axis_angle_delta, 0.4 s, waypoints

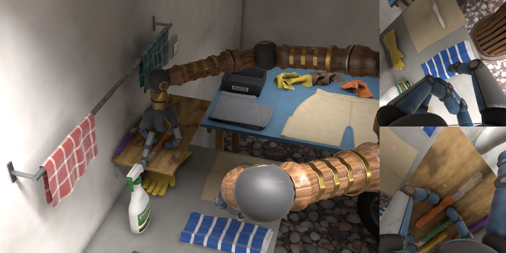R 836 -63 1113, 3 0 -100, 100 -7 3, 32, tips 0 -25 163, 146 0 157, 0 26 163, -144 0 160. L 487 142 1099, 14 -45 -88, -95 -30 0, 38, tips 0 30 175, -27 0 110, 0 -27 179, 12 0 140. Base. Camera 279 1205 2206, 27 -76 -59, -95 -32 -1

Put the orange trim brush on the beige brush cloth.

right position: 0.0 0.0 -0.2; gripper: 3.0; thumb: 0.0 0.3 0.0; index: 0.0 0.0 0.1; middle: 0.0 -0.3 0.0; ring: -0.2 0.0 -0.2
left position: 0.0 -0.1 0.0; gripper: 3.8; thumb: 0.0 0.0 0.0; index: 0.1 0.0 0.4; middle: 0.0 0.0 0.0; ring: 0.6 0.0 -1.1
base: 0.0 0.0 0.0
